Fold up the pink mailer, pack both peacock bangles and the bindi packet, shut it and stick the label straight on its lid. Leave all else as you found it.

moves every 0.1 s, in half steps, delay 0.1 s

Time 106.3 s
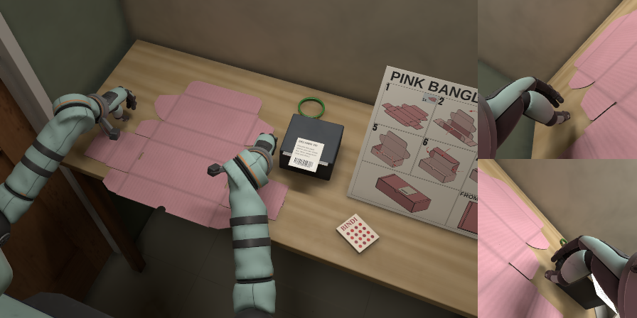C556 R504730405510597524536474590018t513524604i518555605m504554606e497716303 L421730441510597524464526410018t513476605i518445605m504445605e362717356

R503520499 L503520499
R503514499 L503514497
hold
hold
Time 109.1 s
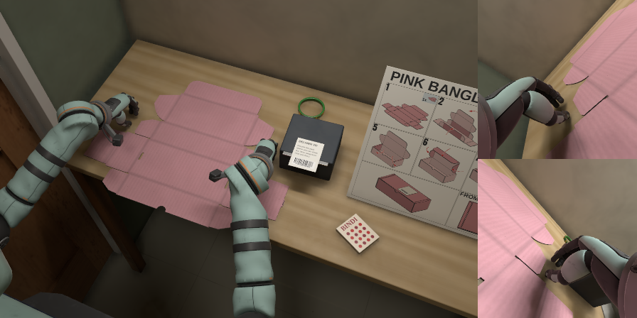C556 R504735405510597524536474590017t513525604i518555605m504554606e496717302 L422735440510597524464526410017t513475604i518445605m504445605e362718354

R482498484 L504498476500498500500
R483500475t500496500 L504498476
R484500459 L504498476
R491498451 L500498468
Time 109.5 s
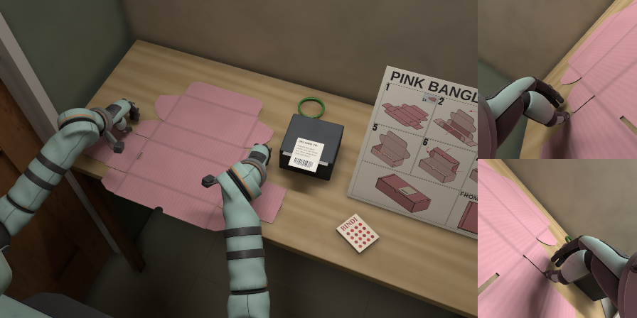C556 R500735400510597524536474590017t512525604i518555605m504554606e494721296 L423735434510597524465526410018t512475604i518445605m504445605e363721350

R500498449 L494498460
R505498453500502500500t500496501 L494498454t500502501
R507500460 L501498452500502500500e489512477
R506500468 L508498458e482504490
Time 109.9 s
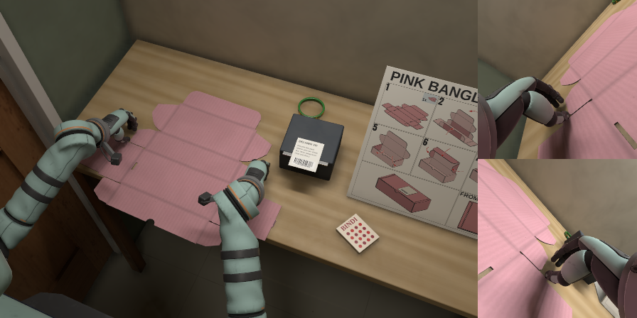C556 R500735391510596524536474589019t513524604i518555605m504554606e493724289 L422735427510597524465526410017t512475604i518445605m504445605e362724345

R505500479 L508500469500502500500e487502496
R504500487 L508500477t501503500e493502496
L504500480498502499500
L503500486
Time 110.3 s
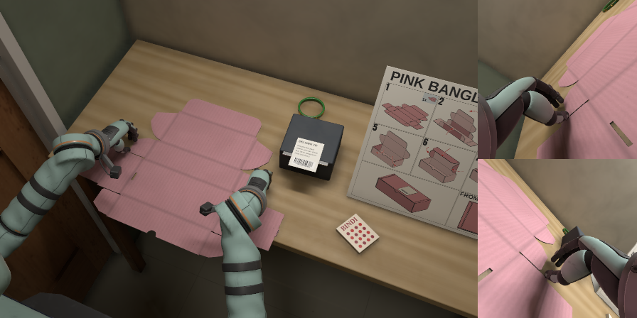C556 R501735386510597524537474589018t514524604i518555605m504554606e494725285 L424735420510596525464527411017t512475604i518445605m504445605e359725342

hold
Lt501504501
Rt498496501 Lt501505501
Lt502506501i500499500m500499500
R497480508501502498500 L507480492503504505500t502513501i500494500m500494500
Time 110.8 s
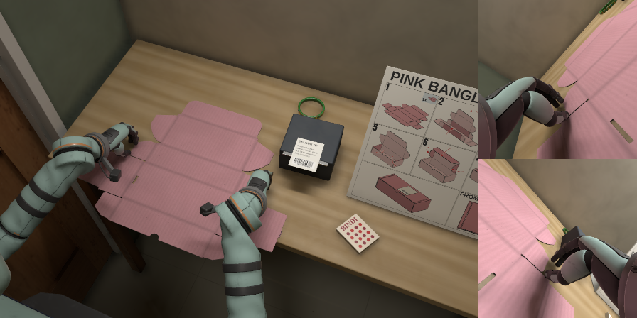C556 R501735386510597524537474589018t514524605i518555605m504554606e494725285 L424735418510597524463526411017t512475604i518445605m504445605e359725341

R495448521503502499500t497496501 L515452482505508510500t502520500i500488500m500488500
R488440542504500499500t499500500 L524450472508512513500t500518500i500484500m500485500
R480458565t501503499e507470568 L532474462511518518500t499515500i500483500m500484500
R478472579505500497500e523458571 L536490455514522522500i500487500m500487500
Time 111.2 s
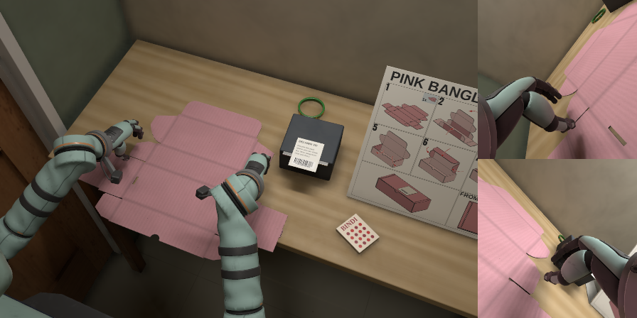C556 R499726393510596526537472589021t512521605i518555605m504554606e492723292 L428728413504596528454526415049t514494605i518431606m504432606e362725342

R479476582506500496500e513454570 L536494455513522523500e503494509
R479476582505500497500e495456570 L534494455511522523500e503492516
R476474583507500498500e502448570 L535496453511522523500e504492518
R476476583507498498500e504440569 L537496453512522521500e509492518
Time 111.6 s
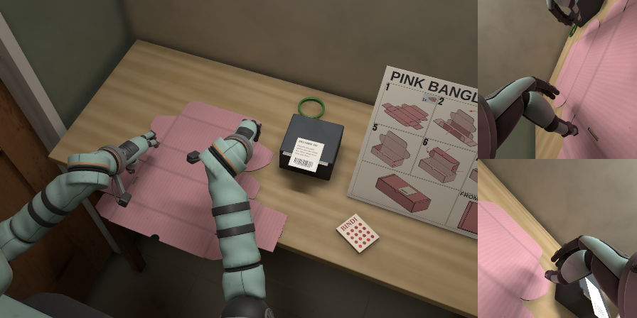C556 R494721415513595529537468587018t513524604i518555605m504554606e494711312 L437727403491592539434524429066t513501605i518421606m503422606e363724345

R479476582507498498500e502432568 L537496453512522521500e515492511
R483480558e504444550 L535496453511522523500e521494507
R492488523e505472523 L535494453511520523500e523492514
R499494502502500501500 L537496453511520523500e520486523
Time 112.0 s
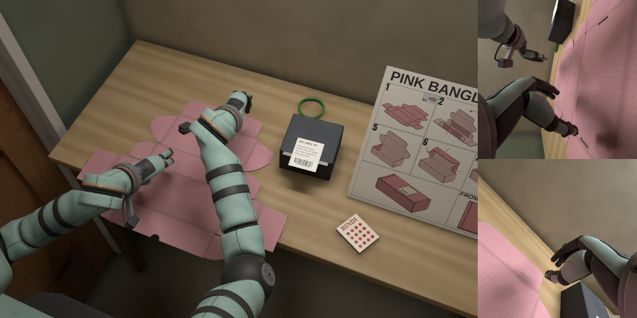C556 R491718427514594531536466587018t513524604i518555605m504554606e495701322 L444727394484586548421518441066t513501605i518421606m503421606e366723346

L537496453511522523500e522484522
L534496455511522523500
L534496455512522521500
L531510458510520520500
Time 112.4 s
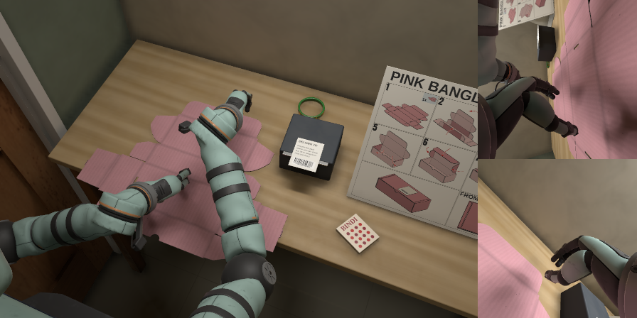C556 R491718427513594532536465587018t513524604i518555605m504554606e495700322 L452726384478577560410508456066t513501605i518421606m503421606e371720349

L527530465509516518500
L517530474507512511500
L506512489
hold
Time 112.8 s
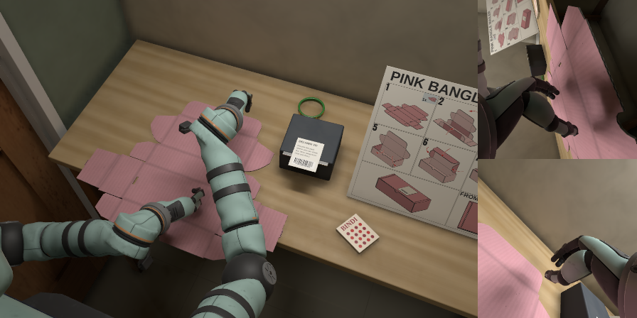C556 R491718427513594532536465587018t513524604i518555605m504554606e495700322 L457731378477570567406500467066t513501605i518421606m503421606e375720349

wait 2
L499498497
R499496497
R499494497 L499498497
hold
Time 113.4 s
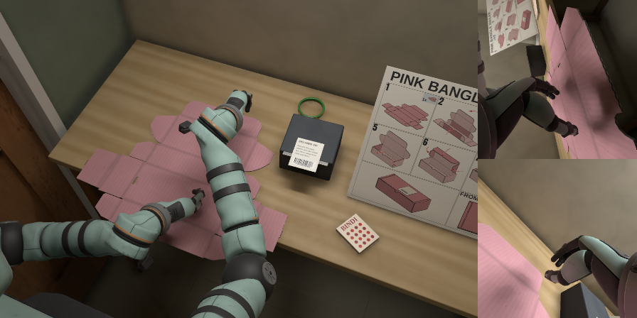C556 R491718427513594532536465587018t513524604i518555605m504554606e495700322 L457731378477571567406501467066t513501605i518421606m503421606e375720349

hold
R499496497
Rt505502500i500505501m500501500
Rt525512497i501522500m500513503
Rt539528486i503547491m500541501
Rt537542473i504554480m500556492
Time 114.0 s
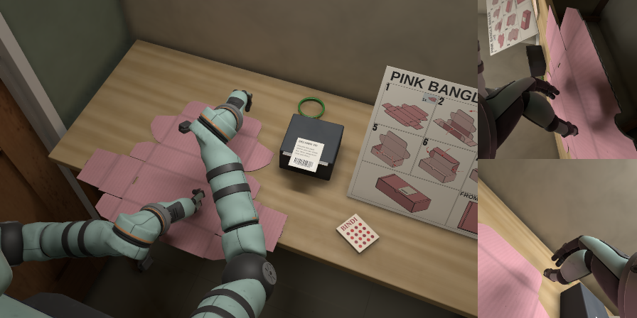C556 R491718427513594532536465587021t521527605i518562606m503558606e495700322 L457731378477571567406501467066t513501605i518421606m503421606e375720349

Rt515548464m500554481
Rt493541468i502519486
Rt491523481i501509492m500517487
Rt495508493i500502498
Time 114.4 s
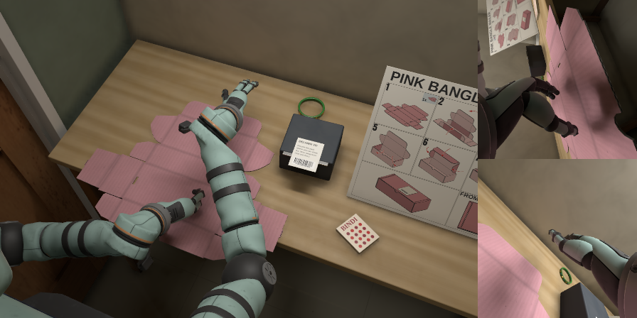C556 R491718427513594532536465587024t553583565i522616586m503623592e495700322 L457731378477571567406501467066t513501605i518421606m503421606e375720349

Rt499500500i499485508m500494504
Rt501497503i498464511m501470512
Rt501497504i498456502m501453507
Rt504495503i498467494m501456498
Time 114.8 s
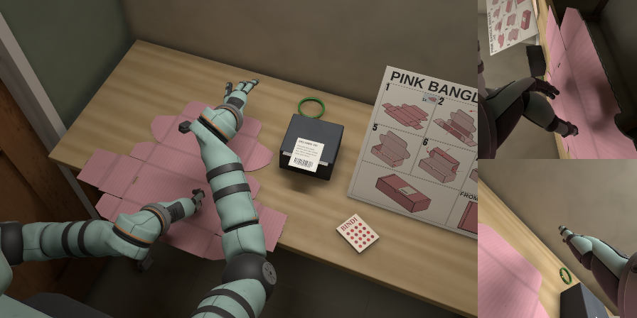C556 R491718427513594532536465587002t550585564i521592595m504606599e495700322 L457731378477571567406501467066t513501605i518421606m503421606e375720349

hold
Rt502497501m500490496
Rm500497498
hold
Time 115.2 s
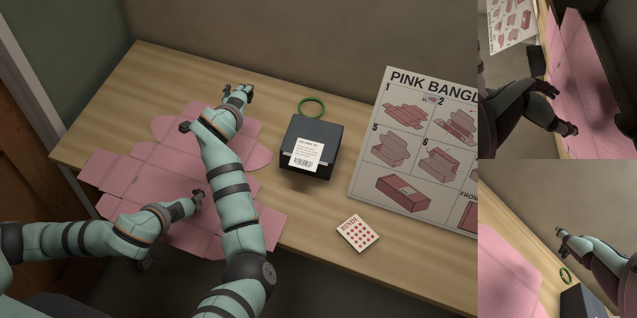C556 R491718427513594532536465587000t553581566i519568588m504572595e495700322 L457731378477571567406501467066t513501605i518421606m503421606e375720349

R503506509 L499506497
R511522529 L499518497
R518532542 L498526499
R519532544 L498530499e493496508
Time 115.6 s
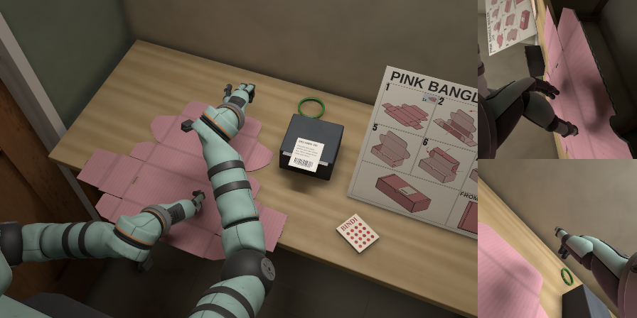C556 R492720430513594532536466587000t554580567i519568588m504571593e494698324 L457734378477571567406501467066t513501605i518421606m503421606e375720349

R513522532 L499522497507500498500e490496509
L496518499516500495500i502500500e487500508
R501518503 L497516501522500491500t503497501i504502501m500501500
R500540500 L497514501525500489500t505494501i504505501m500502500
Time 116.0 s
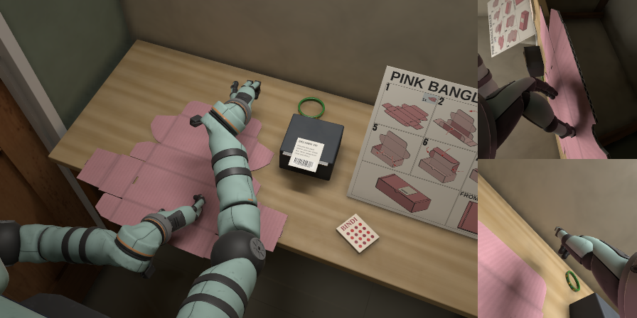C556 R495725437514594532536465587000t554580567i519568588m504571593e491692329 L457737377479566572406506467066t508500604i514421605m503421606e373720350

R500554500 L496512501519500494500
R500558500 L497510503
R496542492 L499508504500502500500
R491516482
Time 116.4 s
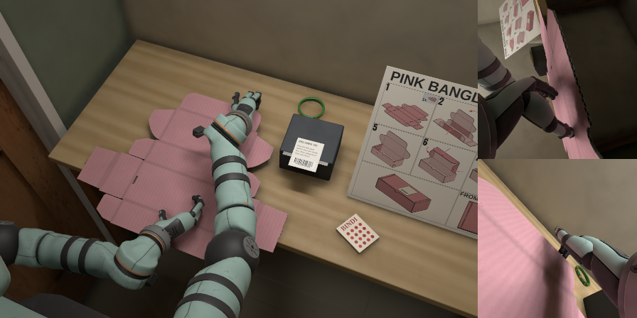C556 R495737437513594532536465587000t554580567i519568588m504571593e488692330 L457737377482557580407516468065t507500604i514421605m503423606e371720349

R491502478
R491498476
R493498483
Rt499501500i500496500
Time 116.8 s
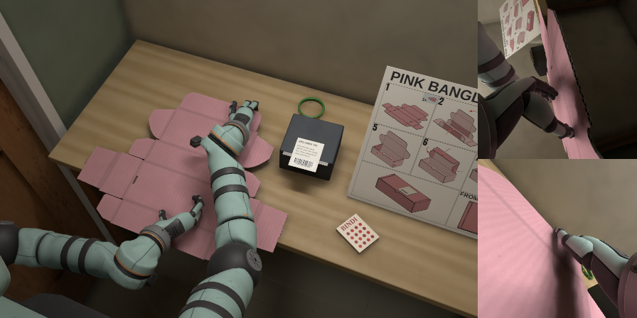C556 R493739433513594532536465587000t554580567i519571588m504571593e490698326 L457737377482557580407516468065t507500604i514421605m503423606e371720349

R496498494t502500501i500494500
Rt501500501i500492500
Ri500491500
R495472490i500490499
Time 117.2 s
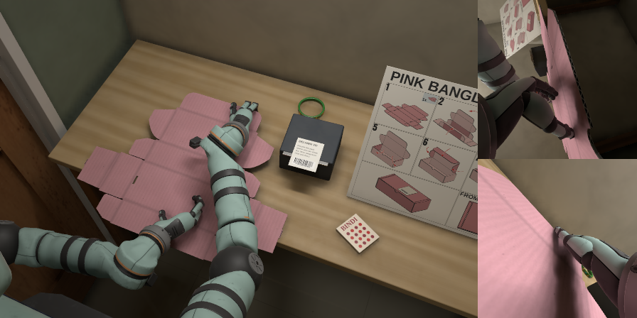C556 R493739433513594531536466587000t555580567i519573588m504571593e490699325 L457737377483557580406516468066t506501604i514422605m503423606e371720350

R492430480500500500500i500490499m499500500e523506487
R487408470497498501500t498501500i500489498 L498506506492500504500
R483406463497498501500i500489498 L497506508480500508500
R479410455496496505500i500489498 L499506508473500512500
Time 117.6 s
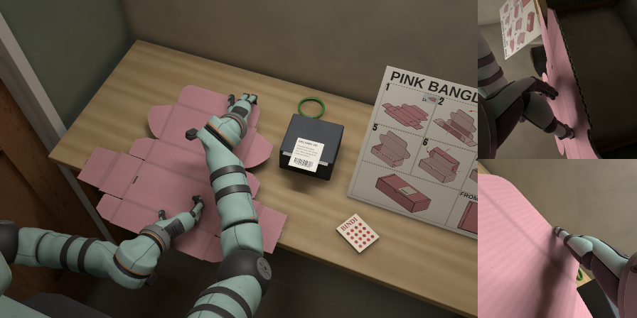C556 R492727429512595530537468587000t555580567i519571588m504571593e494699323 L457737377482558579406515468066t506501604i514422605m503423606e371720349

R475418447497494509500t500499500m501500500 L499506508472500514500
R474424439497490516500t501499500e511516480 L499506508477500511500t506494501i504504501
R475430435496486520500i500498499 Lt504496501i505504501
R475438428492484523500i500499500 Li505503501
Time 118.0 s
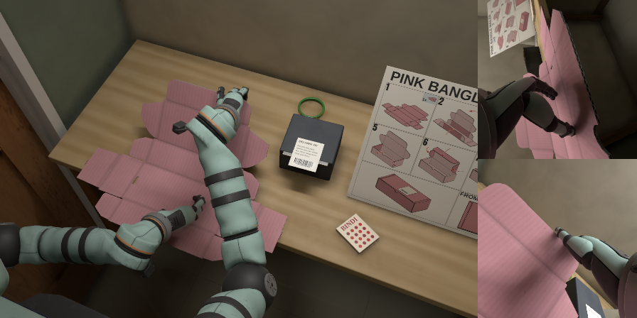C556 R486707415500596528534474590000t554580567i519562587m504571593e496704318 L457737377478571568406503467063t510499605i513422605m503423606e373720349

R473446423492482525500i500501500 Lt502498501
R472456421491478527500i500502500
R472466419491476527500i500502500e501518479 Lt502496500i505503501
R474478422489478526500i500502500e505518479 Li505504501
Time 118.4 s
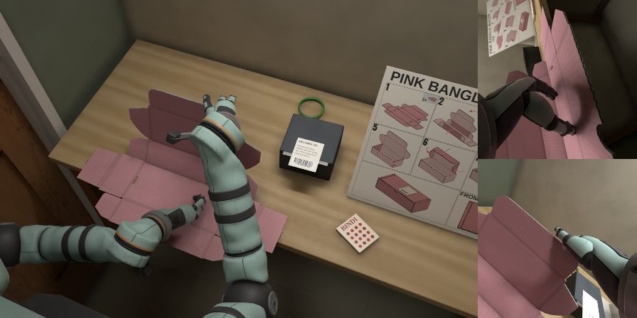C556 R480697400481596523526483595000t554580567i519564588m504571593e496708314 L457736377479571568406503467063t510499605i513422605m503423606e373720349

R475488424489476526500i500502500 Lt502495500
R477500429487476525500
R480512434487476525500
R483532437490476524500e501530452
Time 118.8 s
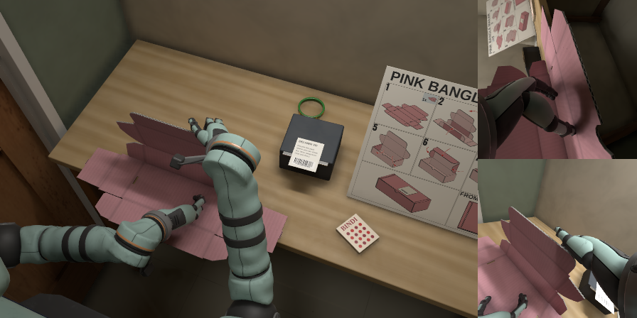C556 R473695381458590509509494599000t554580567i519568588m504571593e498714306 L457737377479571568406503467063t510499605i513422605m503423606e373720349

R486556441492480523500e483544437 Lt503497501i505503501
R491578457494486517500e484544429 Lt503499501i505502501m501499500
R498592480496492511500e482536435 Lt503500500i505501500
R509594505497496508500e487524449 Lt503498500i505502501m501500500
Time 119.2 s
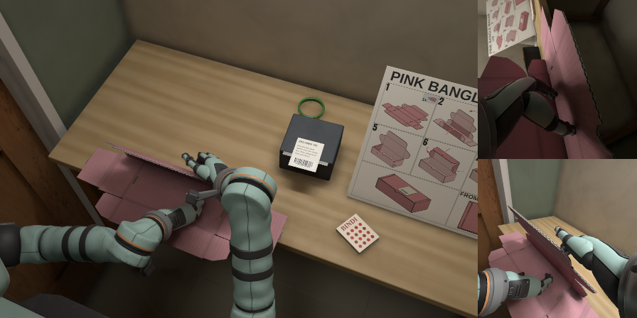C556 R470706370446584500498498600000t554580567i519567588m504571593e495721294 L457737377478571568406503467063t510499605i513422605m503423606e373720349

R515592524e493512470 Lt503495500i505504501m500501500
R516576528499500502500i500501500m499499500
R513550525e496502499
R506528515e509498497 Lt502497501i505503501m501500500
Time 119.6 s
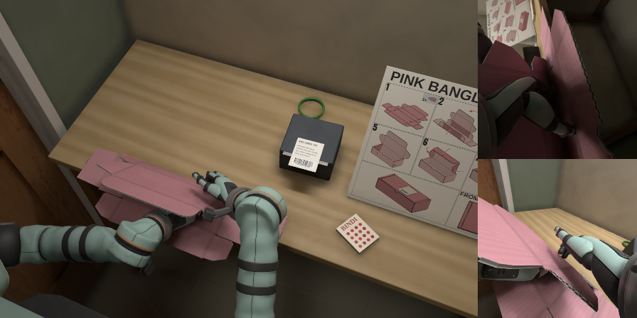C556 R473726373443582498495499600000t554580567i519567588m505571593e493725287 L457737377478571568406503467063t510499605i513422605m503423606e373720349

R502514501m499499501e513498492 Lt502499501i505502501m501499500
R497510495e508502488 Li505501501
R497512495
R497516495m500497501 Lt503495500i505504501m500501500
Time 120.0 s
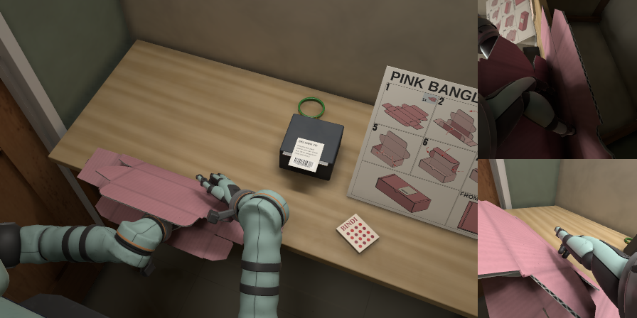C556 R474730375443582499496498600000t554580567i519568588m504573592e495725285 L457736377478570568406503467063t510498605i513422605m503423606e374720349

R496518494m499496502
R496518494
Rm498494504
hold
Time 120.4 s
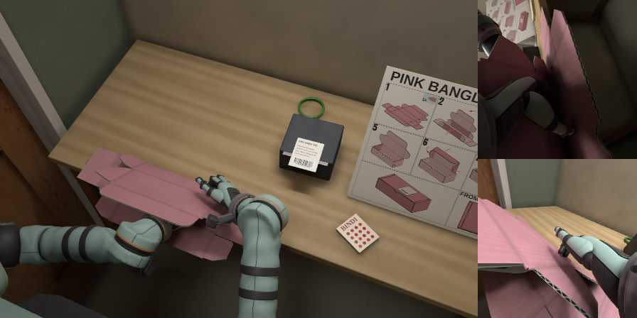C556 R473731374443582500496497600000t554580567i519568588m505574591e494725284 L457737377478570568406503467063t510498605i513421605m503423606e374720349

Rm498492505
Lt503497501i505503501
Rm498491505 Lt503499501i505502501m500499500
Rm497491505 Lt503500500
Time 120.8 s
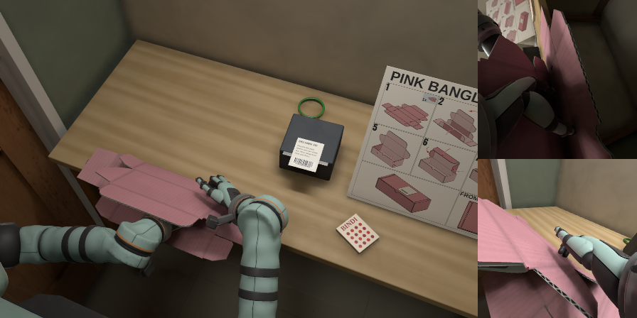C556 R474731374443582501496496600000t554580567i519568588m505574592e494725284 L457737377478570568406503467063t510498605i513421605m503423606e373720349

Rm497490505 Lt503498500
Lt503496500i505504500m500500499
R497518497m498490504 Li505504501
Rm498490504
Rm498489504 Lt503497501i505504501
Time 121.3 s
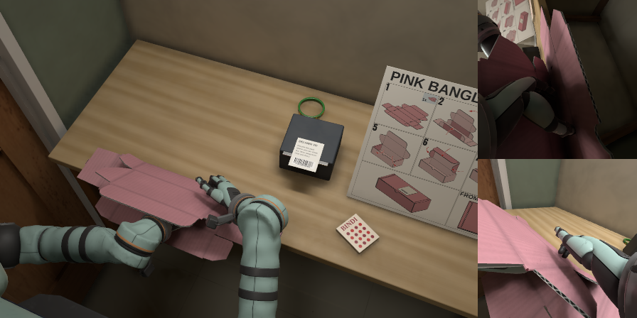C556 R474730374443582501496496600000t554580567i519568588m504573593e494725284 L457737377478570568406502467063t510498605i512421605m504424605e374720349

Lt503499500i505503500m500499500
Lt503500500i505502500
Lt503501500i505501501m500498500
Rm498489503 Lt503502500
Rm498488503
hold
hold
Lt503503500i505500500
Rm498488503
hold
hold
Rm498487503
Rm498487502
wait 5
Rm498487502
hold
hold
hold
hold
Rm498486501
hold
hold
hold
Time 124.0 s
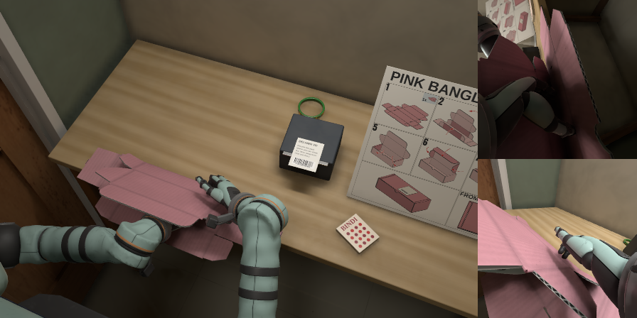C556 R473730374443582501496496600000t554580567i519568588m504572593e494725284 L457737377478570568405502467064t510498604i513421604m504423605e373720349

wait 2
Rm499486501
hold
R496492492
R494448492492502499500
R491412490494502498500e535476529
R489398490497500497500m500495499e540466539
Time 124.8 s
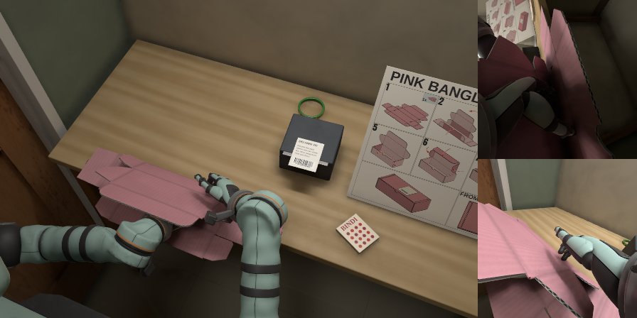C556 R473725374443583500496498600000t554580567i519568588m502564595e497724286 L457737377478570568405502467065t510500604i513422604m503422605e374720349

R492396504497502495500m500499499e546454551 Lt503500500i505500501
R502400526499504491500m500501499e545442568 Li505501501m500501500
R513418551499506489500m501506499e533438577
R522442573500508487500m502509500e516440577 Li505500501m500499500
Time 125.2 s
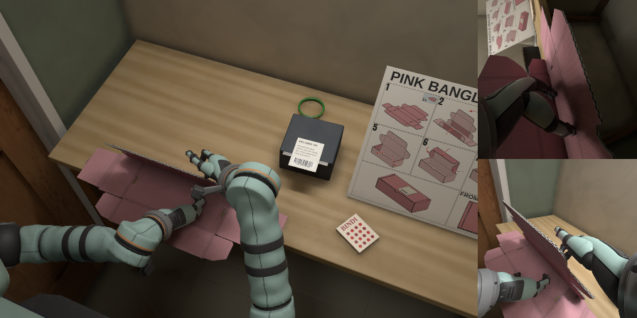C556 R472703375448585500498499600000t554580567i519568588m502559594e506714297 L457737377478570568406503467065t510499604i513422605m503422605e373720349

R530458586499510485500m501510500e503442573
R535466590499512483500e494444568
R531466563502516482500m500503500e497456547
R523460520507520479500e508470522
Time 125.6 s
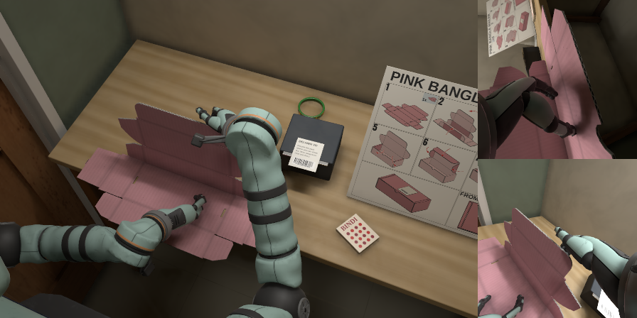C556 R480692394459591503507500600000t554580567i519568588m504570593e508698316 L457736377479570568405503468065t510499604i513422605m503422605e373720349

R510464470511522479500e516496491
R493476426514518484500e523520463
R483484401515514488500e527526450 Le502496507
R480486396514514490500e528520448
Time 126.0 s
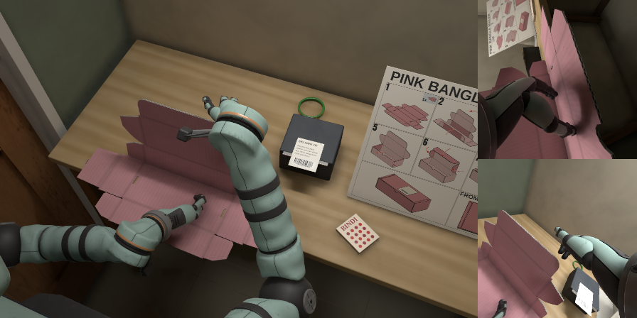C556 R482685388472595514520491598000t554580567i519568588m504570593e512699312 L457736377479571568405503467065t510499604i513422605m503421605e373720349

R485492425509510492500e520510465
R492498468e509502486
hold
hold
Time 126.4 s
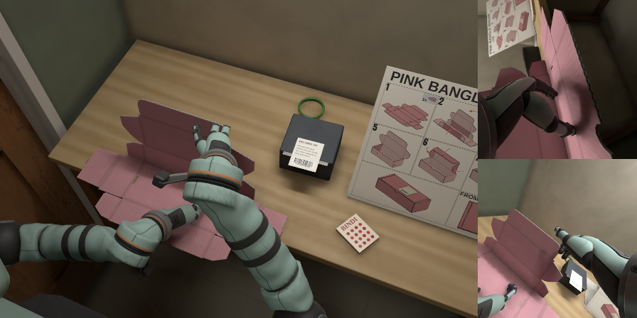C556 R479683372479595524526482595000t554580567i519568588m504570593e516701304 L457736377479570568405503467065t510499604i513422605m503421605e373720350

R500500500498500499500
hold
Ri500500501
Rt507491506i500502506m500501501
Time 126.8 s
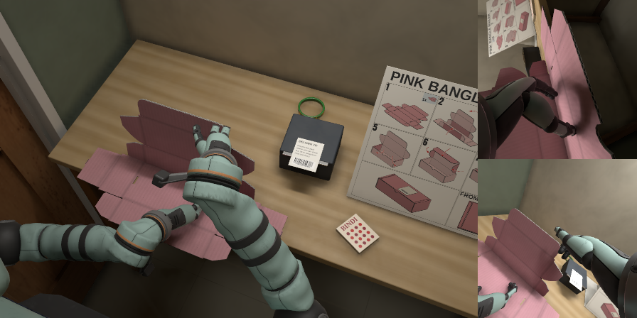C556 R479683372479595523526483595000t554580567i519568588m504570593e517701305 L457737377479570568405503467065t510499604i513422605m503421605e373720350

Rt509466522i499509514m500504504
Rt493440534i499517515m500513509
Rt460425530i498516509m500514509
Rt456442517i499507503m500513507
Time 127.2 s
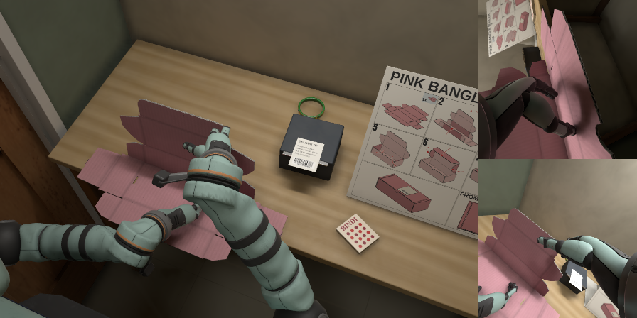C556 R479683372479595523526483595030t559539595i519583604m504579601e517701305 L457737377479570568405503467065t510499604i513422605m503421605e373720350

Rt465468504i499502501
Rt482483497i500502500m500504501
Rt491492497m500501500
Rt496495498
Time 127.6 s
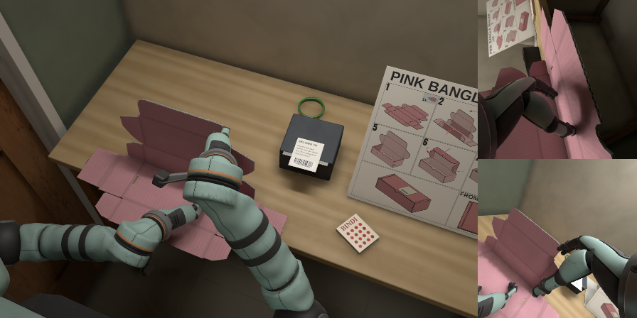C556 R479683372479595523526483595081t515492604i518589604m504590605e517701305 L457737377479570568405503467065t510499604i513422605m503421605e373720350

R499508497501502498500t498505501i500494501m500497500 L496506505496500505500i502500500
R495542484504508489500t499509501i500489501m500491500 L492486512488504504500t502502500i502498500m501498500
R489576469505514479500t500511501i500488500m500488500 L487468519480510504500t502506500i502495500m501495500
R486586461506516475500t500506500i500495500m500488500 L484470522475516500500t501507500i503494500m500494500
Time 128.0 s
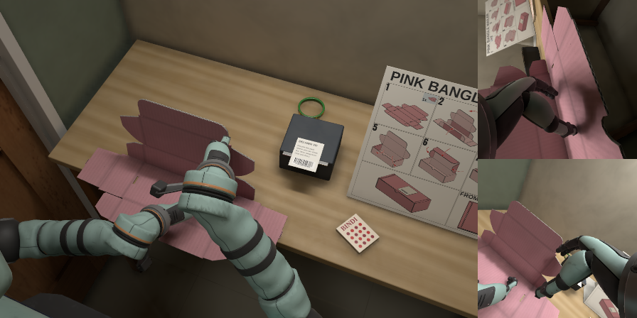C556 R479691370486596526529479593072t513497605i518580605m504584605e516705302 L456735379480574564405500470067t512500604i515420605m503420605e373719351

R482588458507516473500t500505500i500495500m500495500 L480484523471518499500m500495500
R480588458509516473500t500501500i500498500m499500500 L480490523469518498500t500503500
R475586460512514477500t500509500i500493500m500498500 L482494523469518498500
R461582466517510480500t500503500i500499500e496518448 L483496526469518498500
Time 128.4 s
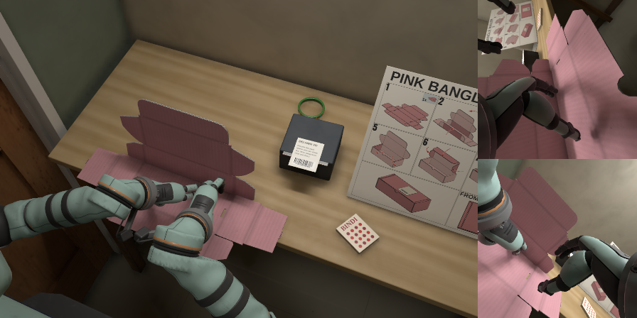C556 R476711362508594532535467588060t513503605i518574605m503577605e512716287 L453732384488587548401495484080t513507604i517415605m503415605e367716357

R445574469522506484500t500508500i500495500m500496500e493512464 L482496528469520498500
R436570470528502486500t500498500i500502500m500499500e487514475 L483496526469520498500
R435570474530500487500e480516483 L481496525469518498500
R444570485530500487500e477516492 L483496526469518498500
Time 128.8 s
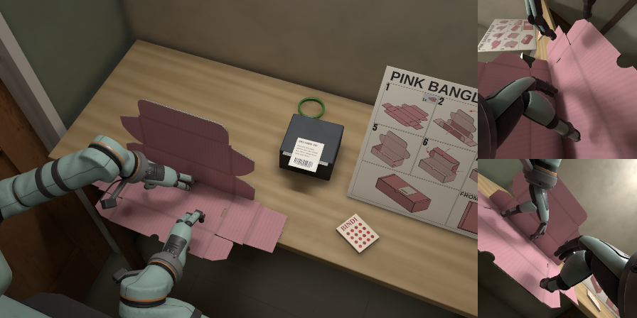C556 R464728355521585549533447578053t513508605i518572605m503573605e509720277 L449732389495596528400495501080t513507604i517415605m503414605e361711364

R456562494529498489500e477512499 L483496526469518498500
R476534496517498493500e489506503 L483498526469518498500
L487500521472518497500
L492510512484510497500
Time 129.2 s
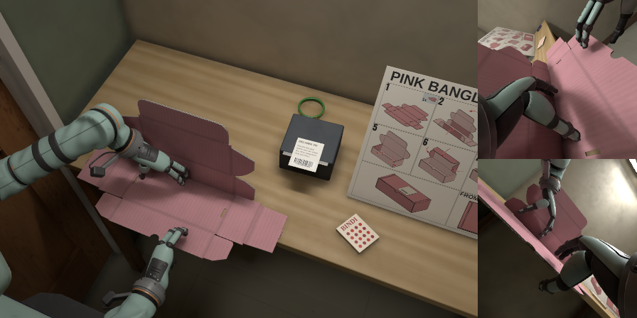C556 R456738354527574562529433568056t513505605i518574605m503574605e504723276 L446732394499600505401498516080t513507604i517415605m503414605e359705369

R502496501 L497522501
R506496513 L499526497500500500500
R511496525 L499524497
R513496530 L499516497
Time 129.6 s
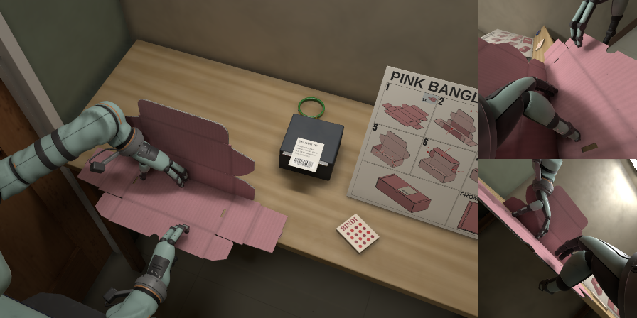C556 R457738357527574562529433568056t513505605i518574605m503574605e505722277 L445736395501600500402501519080t513507604i517415605m504414604e360706369

R513490530
R510470520493500502500
R506448513487500506500e502494518
R506442519480500510500e497494527 L498514499t500498500m500500502
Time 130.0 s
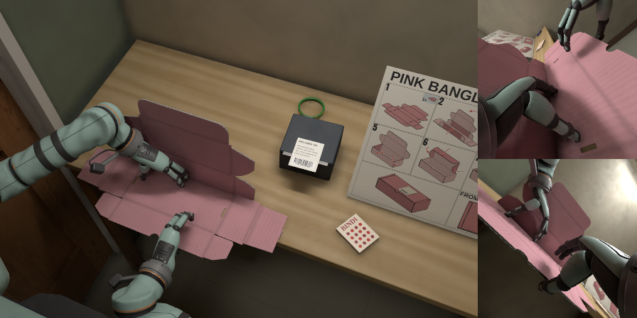C556 R460732362525578558530437572059t513502604i518574605m503574605e506720282 L445736395502600500402502519080t512508604i517415605m503415604e360706368

R511446529475500511500t500503500
R516454539475500511500t500506500 Lt501497501i501499500m500499502
R520464549475500511500t500508500 L496520499
R523480556475500511500t501509501e490488547 Lt501496501
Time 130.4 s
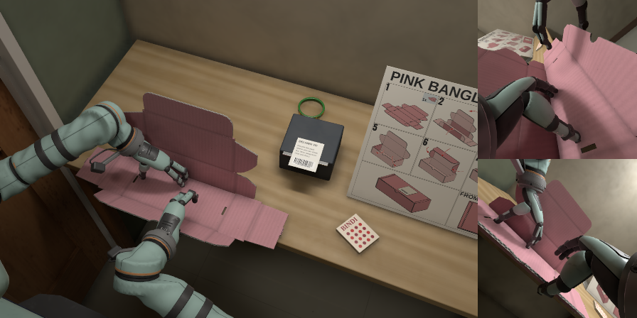C556 R463723369518589542535455582061t512501604i518574605m503574605e503720289 L446736395501600501402501518080t512508604i518414605m503415605e360706369

R525496559475500511500e494484549 Lm501499502
R525510557475500511500t502510501e494484542 Lm502500502
R522518547478502509500t503512501e497484535
R513518530487502506500t503513500 Lm503501501
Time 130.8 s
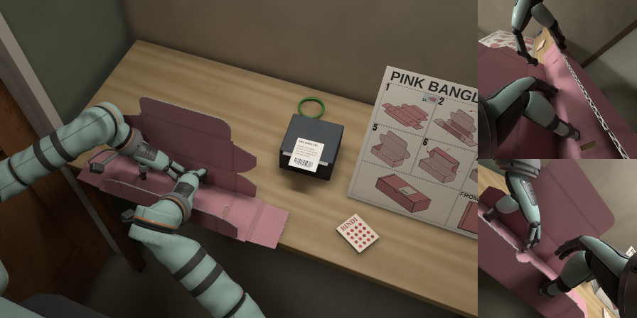C556 R467725380510596524537474589059t511502604i518574605m503574605e502716298 L445736395503600501402502518080t513506604i518414605m502413605e360706368

R506516513t503511500 Lm503501501
R504516506
R504514506t503508500
R503514505t503506500
